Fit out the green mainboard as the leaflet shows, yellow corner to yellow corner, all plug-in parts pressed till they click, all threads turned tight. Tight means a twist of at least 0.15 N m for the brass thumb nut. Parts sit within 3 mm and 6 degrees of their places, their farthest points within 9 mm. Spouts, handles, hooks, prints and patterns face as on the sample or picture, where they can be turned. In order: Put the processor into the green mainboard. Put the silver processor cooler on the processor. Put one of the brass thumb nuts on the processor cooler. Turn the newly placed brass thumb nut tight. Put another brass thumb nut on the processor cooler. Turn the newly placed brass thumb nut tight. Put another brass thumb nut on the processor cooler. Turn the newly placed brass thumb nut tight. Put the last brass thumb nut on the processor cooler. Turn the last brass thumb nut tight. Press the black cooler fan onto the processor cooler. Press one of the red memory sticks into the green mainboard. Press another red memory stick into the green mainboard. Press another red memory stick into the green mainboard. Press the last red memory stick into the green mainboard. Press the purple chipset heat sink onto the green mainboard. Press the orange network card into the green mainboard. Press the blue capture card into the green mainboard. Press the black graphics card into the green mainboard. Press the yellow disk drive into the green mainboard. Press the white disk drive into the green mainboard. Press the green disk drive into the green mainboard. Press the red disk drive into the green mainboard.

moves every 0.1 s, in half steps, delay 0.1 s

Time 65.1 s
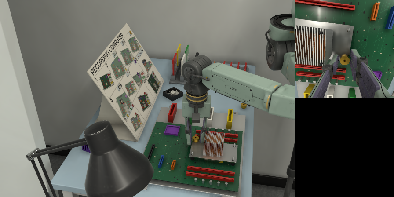C533 R530688481500600499401500513026e600627424

R500500500500578500500e500514500
R500500500500602500500
R500500500500612500500
R500500500500616500500
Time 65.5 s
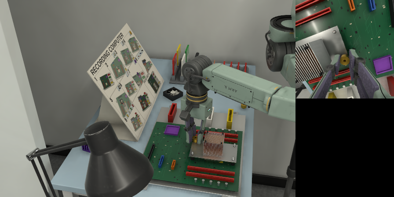C533 R530688481500600499424500565020e601629424

R500500500499616498500e497514499
R500500500499616498500
R500500500499614498500
R499500498500616500500
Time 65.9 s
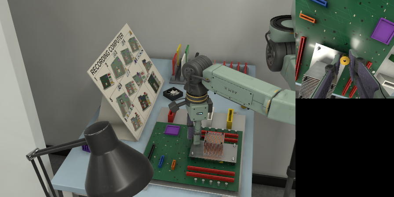C533 R530688481500600500498500600019e600631424

R499500498500618500500e498514501
R499500498498612501500
R500500500498594501500
R498498501498568501500
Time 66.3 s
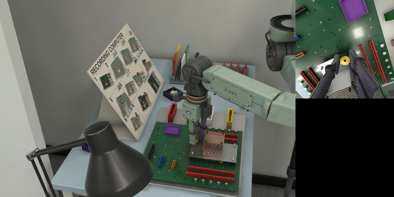C533 R530688481500600500571500570019e600634424

R498498501500540500500
R500498500500514500500
hold
hold
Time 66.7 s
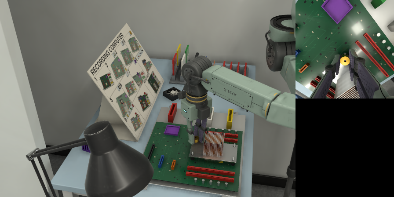C533 R530688481500600500586500552019e600634424

hold
hold
R500496500
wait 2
R500496500500482500510
R500496500500460500508
R500496500500434500500e499500498
R500500500500416500500
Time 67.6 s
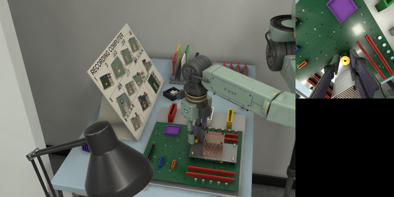C533 R530687481500600500578500563026e600633424

R500500500500408500500
R502500499500408500500
R502500499500424500500
R500500500500450500483
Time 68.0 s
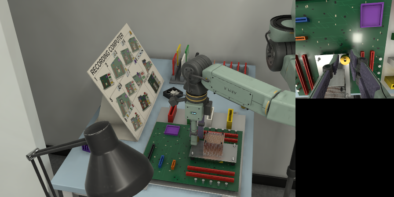C533 R530687481500600500524500597027e600632424

R500500500500494500500
R500500500500538500500
R500500500500574500500
R498500501500596500500e497516499
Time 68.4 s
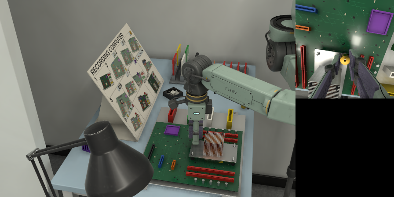C533 R530687481500600500516500599020e600631424

R500500500500586500500
R499500498500564500500
R498500501500534500500
hold
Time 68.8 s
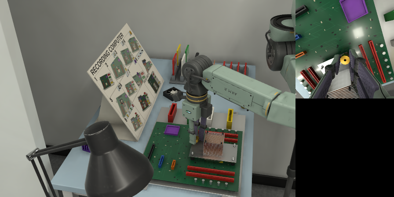C533 R530687481500600500565500576020e600634424

R500500500500504500500
hold
hold
hold
hold
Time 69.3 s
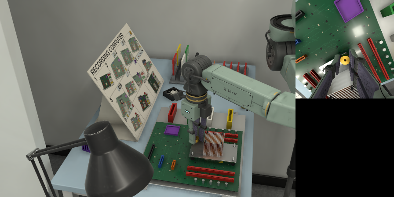C533 R530687481500600500572500569019e600634424

R500502500
hold
hold
R500502500500500500510
R500502500500500500508
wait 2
R500494500
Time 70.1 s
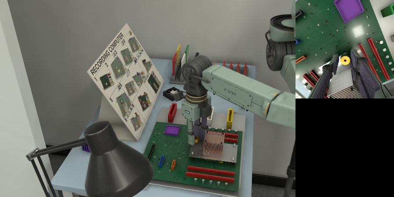C533 R530688481500600500572500569027e600634424

R500482500
R500470500
R500464500
R489470500500492500500
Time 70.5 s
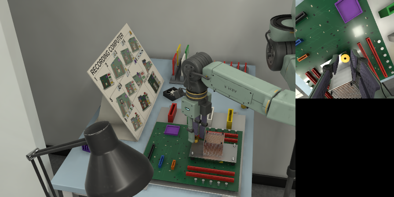C533 R530684481500600500572500569027e600632424

R474484499500480500500
R454498496500462500513
R433506493500444500500
R418508492500428500500
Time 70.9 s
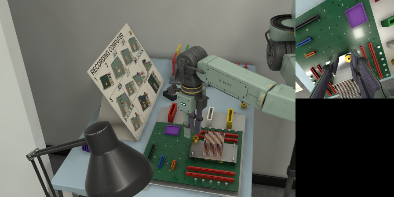C533 R526680480500600500564500576027e595629425

R407510492500420500500
R402512490499416503500
R400514491499416503500e426500524
R400514491501416502500e428508525
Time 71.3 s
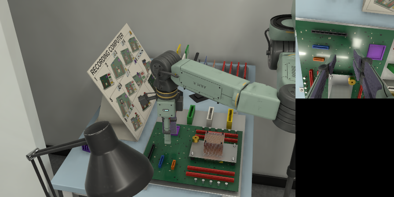C533 R505682478501600500509500600040e580626428

R400516491501414502500
R400516491499414503500
R405520491498418501500
R412520493498424501500
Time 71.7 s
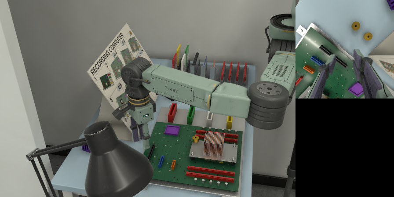C533 R484685476501600500449500586040e564627435

R427522493499438503500
R448520494499456503500
R473520495499476503500
R489516498501490502500
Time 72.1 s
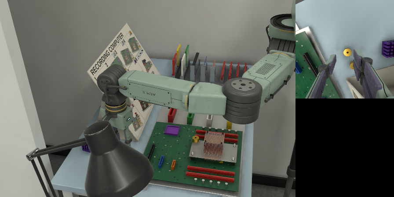C533 R470689475501600500417501556040e552628442

R497508499
hold
hold
R500510500
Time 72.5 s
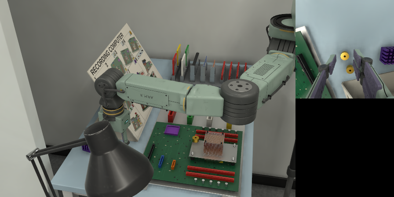C533 R467692475500600500414500550040e552630442

R501520502
R501526502
R500522500
R500514500
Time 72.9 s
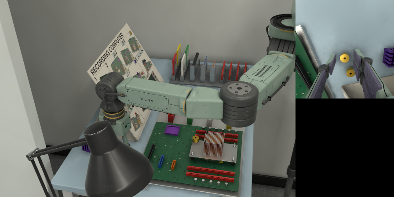C533 R467696475500600500414500550040e552631442

hold
hold
R500500500500500500473
hold
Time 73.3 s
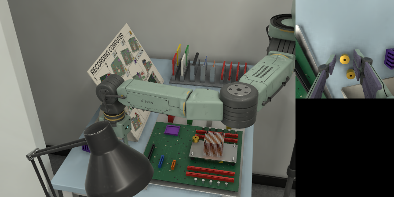C533 R467697475500600500414500550040e552632442

hold
hold
hold
hold
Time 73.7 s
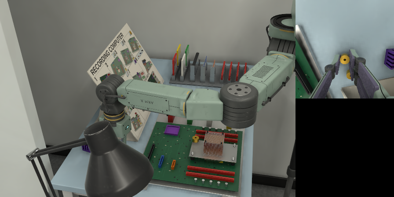C533 R467697475500600500414500550020e552632442

hold
hold
hold
hold
R500488500
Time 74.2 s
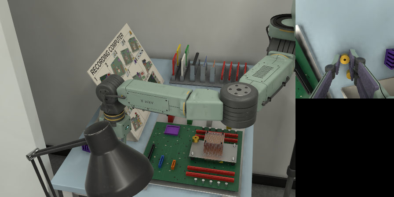C533 R467697475500600500414500550019e552632442

R500474500
R501464497
R504460499500498500500
R515468499500490500500
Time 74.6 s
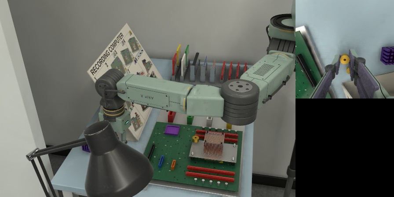C533 R468691475500600500413500550019e552630442

R530480495500482500500
R554486490500470500500
R574484487500458500500
R591482485500448500500e578494458
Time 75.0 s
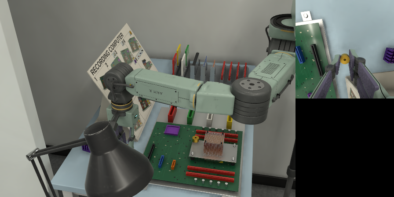C533 R474687474500600500408500539019e557627438

R597484485501442497500e583494460
R603486483501440497500
R604484482501438497500
R603486485501440497500
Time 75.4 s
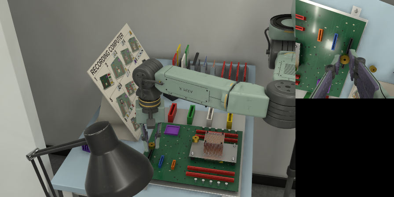C533 R497683470499600499400499492019e576624430

R601488485501442497500
R595490486502446499500
R584492485502450499500
R564498489501462497500
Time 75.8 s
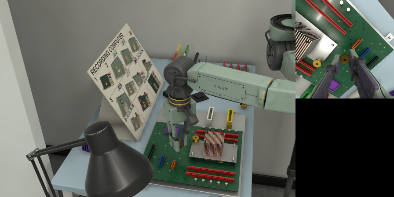C533 R518681467499600500412499453019e596621425

R542504493499476498500
R520512497499488498500
R506516498
R500512500
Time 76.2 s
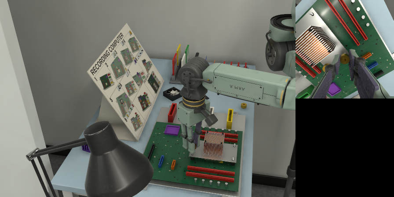C533 R526682466500600500420500440019e607620425

hold
hold
R498508501
R498514501
R500516500
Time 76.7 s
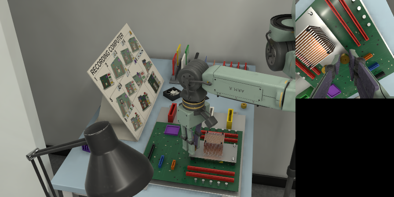C533 R526683465500600500420500439019e606621425

R500516500500504500500
R500510500500524500500
R500502500500548500500e502514499
R500502500500580500500
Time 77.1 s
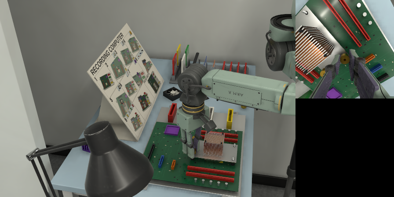C533 R526686466500600500416500445019e606622425

R500502500500604500500
R500502500500616500500
R500502500500618500500
R500502500500618500500
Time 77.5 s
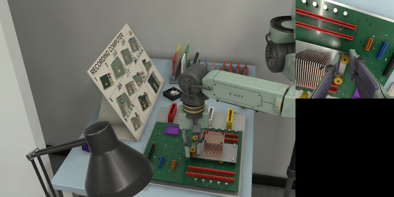C533 R526687466500600500401500511019e606625424

R500502500500618500500e499520498
R499502498500618500500
R499502498500620500500
R497502499498616501500
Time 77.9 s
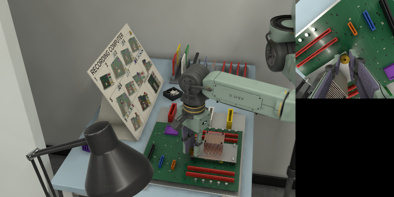C533 R526687465500600500435500576019e607628424

R497502499498612501500
R498502501500592500500e496514500
R498502501500566500500
R498502501500538500500
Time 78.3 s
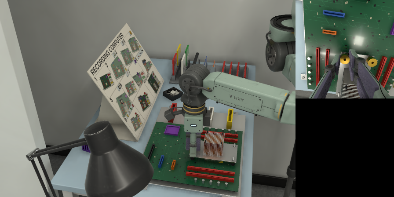C533 R526687465500600500519500598019e607631424

hold
hold
hold
R498496501500476500510
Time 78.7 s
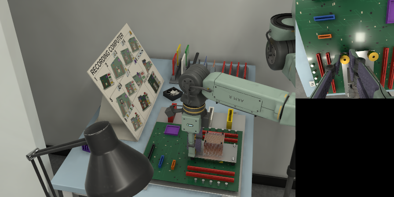C533 R526687465500600500535500594019e606631424

R500496500500448500507
R500498500500420500500
R502500499500396500500
R500500500500386500500
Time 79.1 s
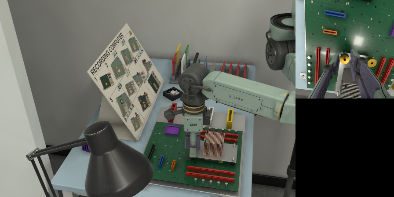C533 R526686465500600500501500600027e606630424

R501500502500384500500e500494500
R499500503500384500500
R498498501501384502500
R500498500501382502500
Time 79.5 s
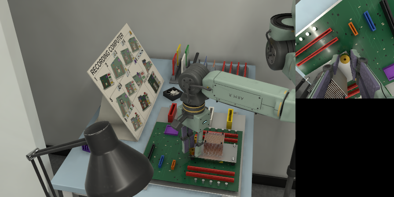C533 R526686466500600500426500567027e606628424

R500500500500382500500
R498500501500382500500e496490501
R498500501500386500500
R500500500500406500500
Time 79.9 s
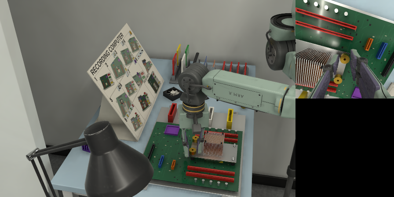C533 R526686466500600500401500488027e606625424

R500500500500438500486
R500500500500488500500
R500500500500536500500
R500500500500578500500e501516497
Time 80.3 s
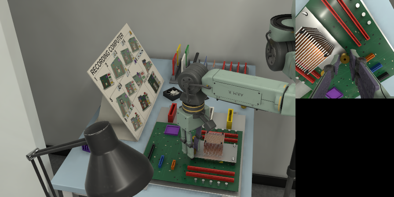C533 R526686465500600499416500446021e606623425

R500500500500604500500
R501500502500616500500
R501500502500618500504
R501500502500618500500
